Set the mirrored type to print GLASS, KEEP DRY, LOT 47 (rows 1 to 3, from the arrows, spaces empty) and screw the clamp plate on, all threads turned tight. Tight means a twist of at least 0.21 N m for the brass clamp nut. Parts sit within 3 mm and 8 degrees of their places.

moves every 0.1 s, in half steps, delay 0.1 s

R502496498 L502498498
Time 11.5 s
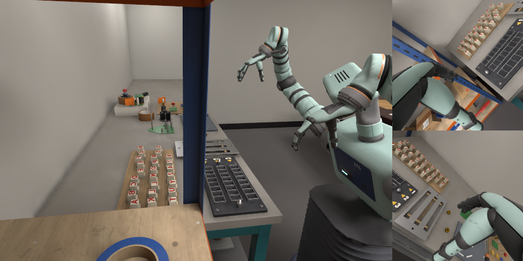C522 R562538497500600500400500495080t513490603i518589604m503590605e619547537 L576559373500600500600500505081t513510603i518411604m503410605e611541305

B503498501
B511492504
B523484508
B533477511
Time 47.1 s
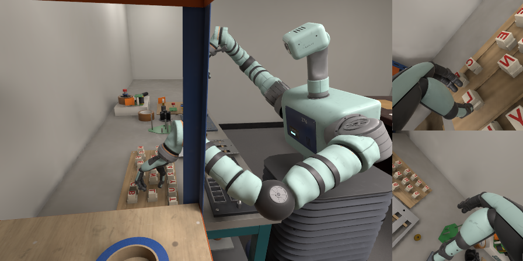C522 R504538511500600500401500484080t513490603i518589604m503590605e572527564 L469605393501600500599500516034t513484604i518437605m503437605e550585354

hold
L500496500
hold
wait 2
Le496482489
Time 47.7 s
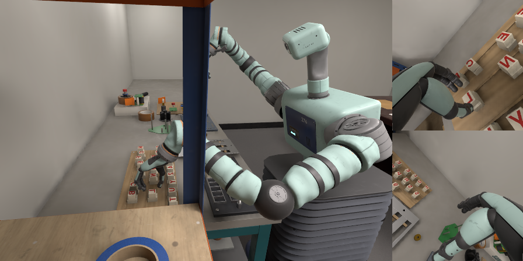C522 R504538511500600500401500484080t513490603i518589604m503590605e572527564 L469605393500600500599500516034t513484604i518437605m503437605e549585355

L502496498e496454472
Le495434468
Le496426472
Le496424481
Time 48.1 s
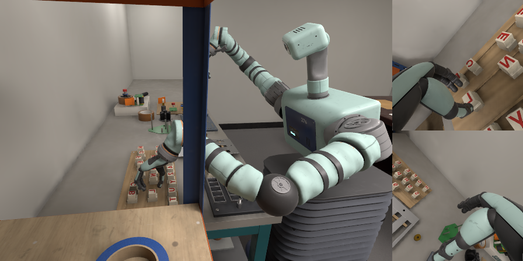C522 R504538511500600500401500484080t513490603i518589604m503590605e572527564 L469605393500600499599500516034t513484604i518437605m503437605e549576350

Le496424489
Le497426495
Le495428503
Le495430511
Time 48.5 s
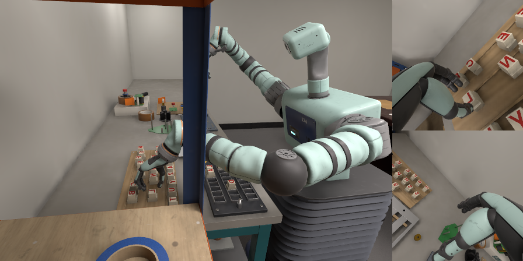C522 R504538511500600500401500484080t513490603i518589604m503590605e572527564 L469605393500600500599500516034t513484604i518437605m503437605e548559346

Le498432516
Le498450516
hold
L503498497
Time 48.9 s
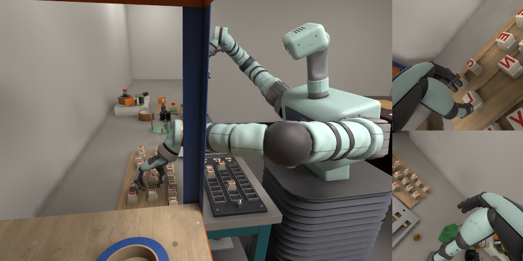C522 R504538511500600500401500484080t513490603i518589604m503590605e572527564 L469605393500600500599500516034t513484604i518437605m503437605e548545348

hold
hold
L504512501t500499500i500501500m500502500
L506526501t500496500i500504500m500505500
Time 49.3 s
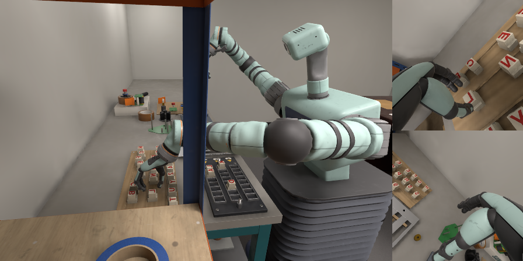C522 R504538511500600500401500484080t513490603i518589604m503590605e572527564 L469605393500600500599500516034t513484604i518437605m503437605e548545348

L504524501
L502516498t500496500i500504500m500505500
L502506498t500497500i500504500m500505500
L502498498t500497500
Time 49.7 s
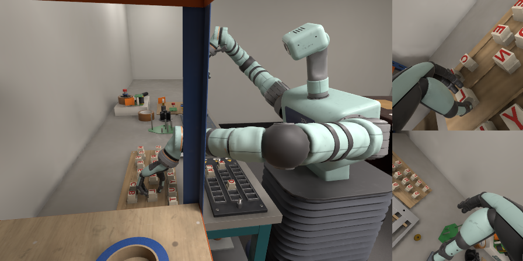C522 R504538511500600500401500484080t513490603i518589604m503590605e572527564 L469611393500600500599500516026t513480604i518441605m503442605e547547349

L502482498t500497500i500504500
L502466498t500501500i500499500m501500500
L502452498t501487496i499508498m501505498
L510446502t503473489i499516494m501510496e506470501
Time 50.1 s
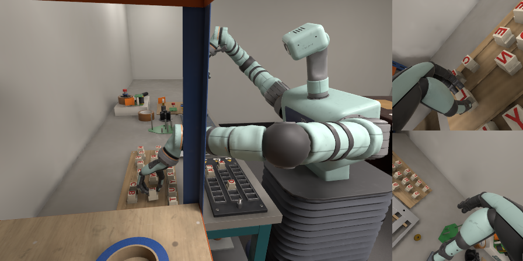C522 R504538511500600500401500484080t513490603i518589604m503590605e572527564 L469608393500600500599500516021t513478604i518444605m503445605e548546349

L541454526t504465484i499522491m500513495
L577468548t503469485
L597482559t503470487
L604490565t502474488i500518493
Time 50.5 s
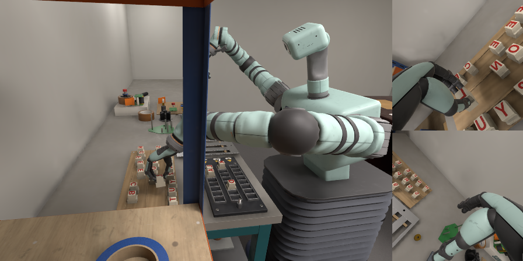C522 R504538511500600500401500484080t513490603i518589604m503590605e572527564 L477599398500600500599500516016t514474603i517446604m503446605e550538347

L606496567t501478491i500515495m501510496
L606498567t501483494i500511497m501507498e495468532
L606498567t500487496i499508498m500505498e493464539
L606498567t500490497i499506498m500504498
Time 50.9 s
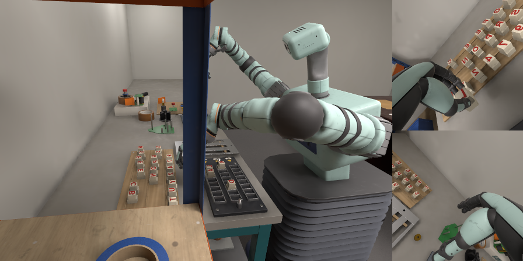C522 R504538511500600500401500484080t513490603i518589604m503590605e572527564 L499598413499600500599501516016t513475604i519446605m504446605e551531351

L608498568t500494499i499504499m500504499
L608498568t500496499i499503499m500503499
L606500567t500493498m500504499
L602504564t500490497i500505498
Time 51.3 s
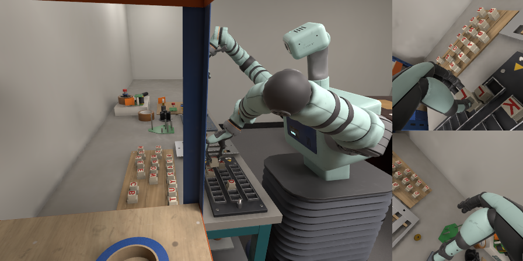C522 R504538511500600500401500484080t513490603i518589604m503590605e572527564 L522598428499600500599501516018t513477604i518446605m503446605e549523364

L588510555t500488496i500506498m500505498
L566514542t500487496i500508498
L538510521t501484495i500509497m500506497
Lt501483494i500510497m501507497
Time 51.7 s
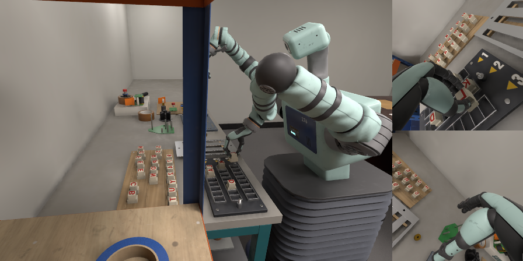C522 R504538511500600500401500484080t513490603i518589604m503590605e572527564 L540600440500600500599500516017t513476604i518446604m503446605e549517383

hold
Lt501482494i499511497m501507497
L502498498502500500500m500508497
L502496498509502504500
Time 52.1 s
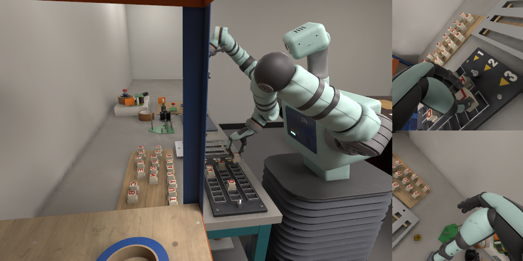C522 R504538511500600500401500484080t513490603i518589604m503590605e572527564 L542601441500600500599500516017t513476604i518446605m504447605e549516385

L503496497517506508500t501483495i500510497m500507498
L501496494520506511500t501484495i500509497
L501500494520506511500t501486496i500508498m500506498
L503514497t501487497i500507498e482538479
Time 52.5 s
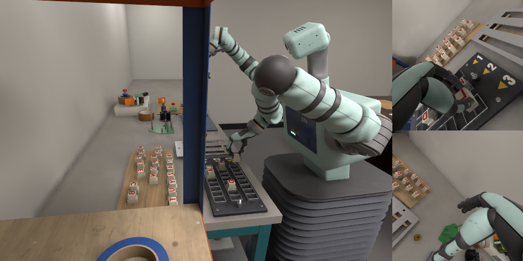C522 R504538511500600500401500484080t513490603i518589604m503590605e572527564 L541601441495599510599504513017t513476604i518446605m504447605e548518380

L502528498504502501500t501489497i500506498m500505498e468582478
L502530500t500490497i500505498e459622464
L500524498t500492498i500504499m500504499e466640459
L503518497i500503499e481624467
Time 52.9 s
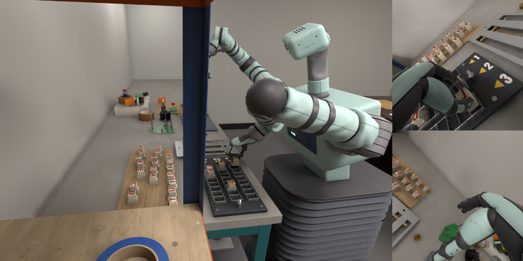C522 R504538511500600500401500484080t513490603i518589604m503590605e572527564 L541606441493599515599505511017t513476604i518446605m503447605e542534374

L505516497t500490497i500505499m500505498e493600478
L504508499e499558487
Le499524494
hold
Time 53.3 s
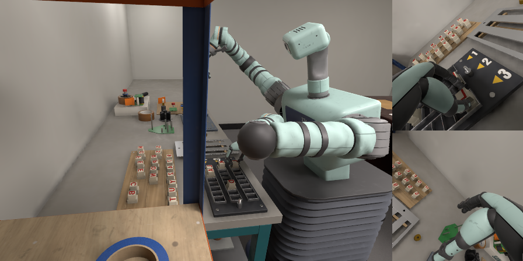C522 R504538511500600500401500484080t513490603i518589604m503590605e572527564 L541609441493599516599505511018t513477604i518446605m503447605e540554369

hold
L500500498t500492498i499504499m500503499
L502500498t500497500i500501500m500501500e501518496
L502498498t500501500i500499500m500499500e501520496
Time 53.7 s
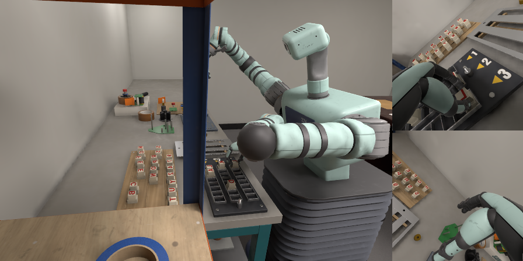C522 R504538511500600500401500484080t513490603i518589604m503590605e572527564 L541610441493599516599505511018t513477604i518446605m503447605e540555369

L502494498t500501500i500498500m500499500e501514496
L502488498t500502500i500498500m500498500e501504496
L502480498t500502500i500497500m500497500e501492496
L504468499t500505500i500494500m500493500
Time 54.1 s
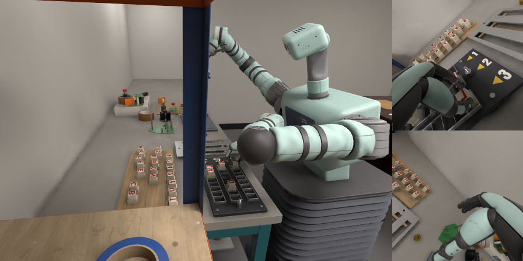C522 R504538511500600500401500484080t513490603i518589604m503590605e572527564 L541609441493599516599505511021t513479604i518444605m503445606e540557369

L497460497t500505500m500493500
L449468490498500500500
L399482483495500497500i500498500
L378492478493502496500
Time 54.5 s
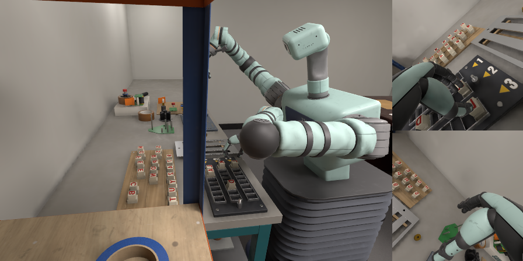C522 R504538511500600500401500484080t513490603i518589604m503590605e572527564 L537602440493599515599505511032t513483604i518439605m503438606e540553365

L374496477492502498500i500499500e511550470
L374498475494502499500e507544485
L376498476494502499500
L376498478494502499500
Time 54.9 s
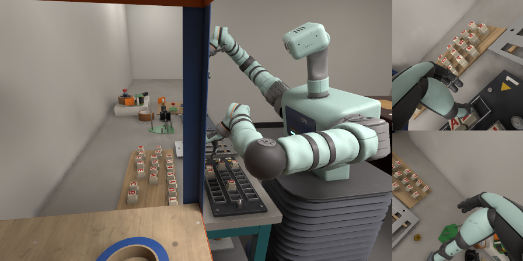C522 R504538511500600500401500484080t513490603i518589604m503590605e572527564 L509601435497600509600502510034t513484604i518438605m503437606e543561359

L376498478492502498500
L376500478492502498500
L378502478494502499500
L394512480496502501500
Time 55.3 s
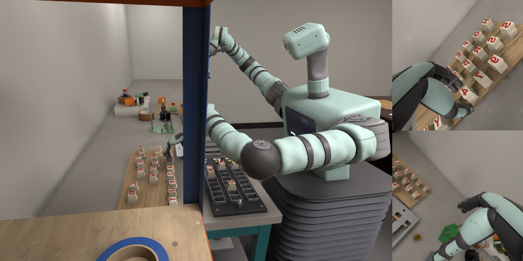C522 R504538511500600500401500484080t513490603i518589604m503590605e572527564 L482602430501600504600499508034t513484604i518437605m503437606e541564365

L418520483496500501500
L453514489
hold
L500498498499502504500
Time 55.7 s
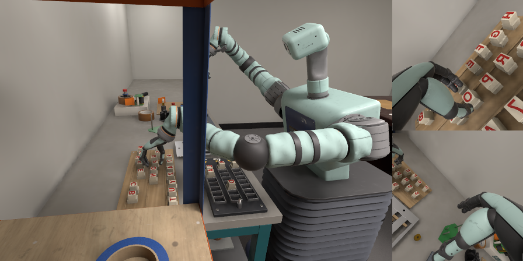C522 R504538511500600500401500484080t513490603i518589604m503590605e572527564 L464605427503600501600497508034t513484604i518437605m503437606e539565375

hold
hold
L504514499500490500500t500497500i500502500m500504499
L504528499500482500500t500495500i500504500m500506499
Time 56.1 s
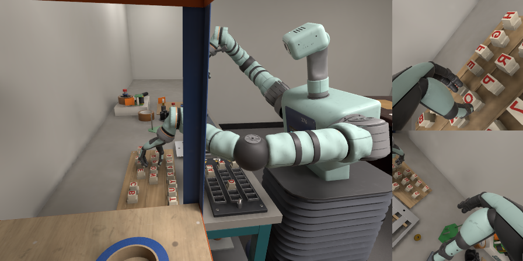C522 R504538511500600500401500484080t513490603i518589604m503590605e572527564 L463605427501600500600499507034t513484604i518437605m503437606e539565375

L504524499500486500500i500504500m500506500
L504514499t500496500i500504500m500505500
L504506499t500496500i500504500m500504500
L502496498i500504500
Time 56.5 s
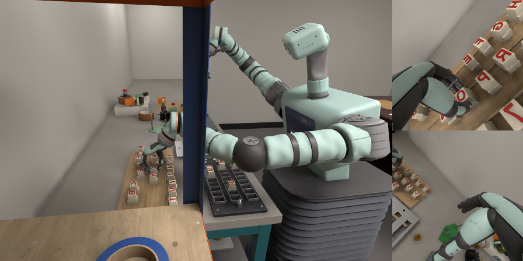C522 R504538511500600500401500484080t513490603i518589604m503590605e572527564 L463611427502600500599498516024t513479604i518441605m503443605e539568377

L502480498i500502500m500501500
L502466498t501484495i499510497m500506498
L504452499t503471488i499518493m501510496
L513444499t503470486i499519492m501511495
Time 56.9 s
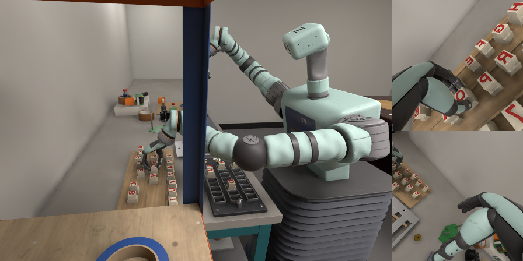C522 R504538511500600500401500484080t513490603i518589604m503590605e572527564 L463608427502600500599498516019t513477604i518445605m503445605e539566377

L552452504t503473489i499518494m501511496e501478469
L597468508t502477491i500516494e506486446
L623482508t502479492i500515495m500510496e511492443
L633490510t501483494i500511496m500507497e511488453
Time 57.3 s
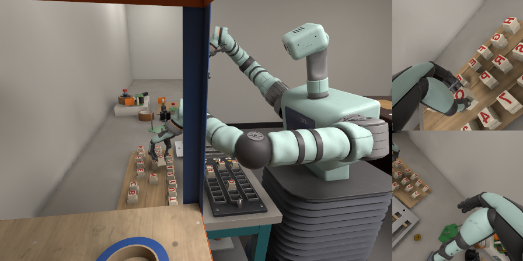C522 R504538511500600500401500484080t513490603i518589604m503590605e572527564 L474599428501600500599499516016t513475604i517446605m504446605e540562370

L637496511t501488497i499507498m500505498
L635498510t500492498i500505499m500504499
L635498512t500494499i500503499m500503499
L637500513t500495499i500502499
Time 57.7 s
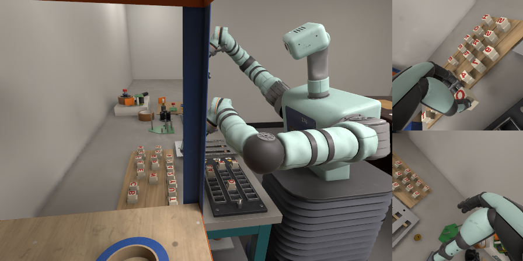C522 R504538511500600500401500484080t513490603i518589604m503590605e572527564 L502598431500600501599500516017t513476604i517446605m504446605e542557361

L637500511t500495499
L633502510e497446532
L613510509t501491497i500505499m500504498e495460540
L585516507t501488497i500507499m500505498e495474540
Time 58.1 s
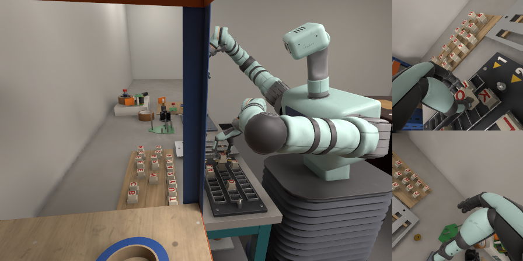C522 R504538511500600500401500484080t513490603i518589604m503590605e572527564 L531598434500600501599500516019t513477604i517445605m504446605e542545364

L549510503t501487496i500507498
Lt501485496i500509498m500506498
Lt501486496i500508498
L502498498
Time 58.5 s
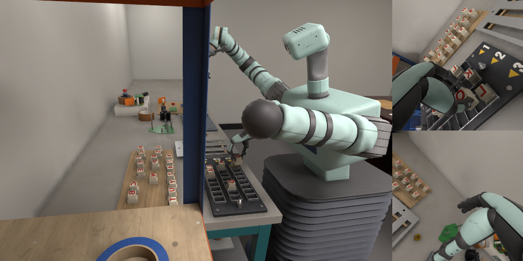C522 R504538511500600500401500484080t513490603i518589604m503590605e572527564 L542601435501600500599499516017t513476604i518446605m503446605e541541370

L502502498t500488497i500506498m500505498
L502516498501506504500t500490497
L502530498503512507500t500491498i499505499
L503530497t500492498i499504499m500504499
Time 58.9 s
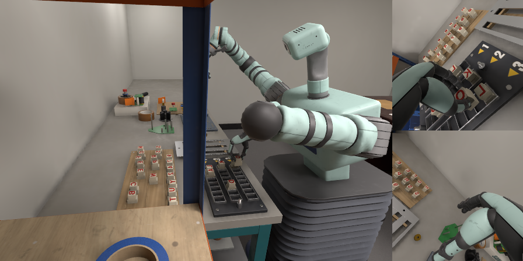C522 R504538511500600500401500484080t513490603i518589604m503590605e572527564 L542603435500600501599500514017t513476604i518446605m503446605e541543370

L503524497
L502518498500500502500
L502514498t500493498i500503499e498526498
L502506500e499522496
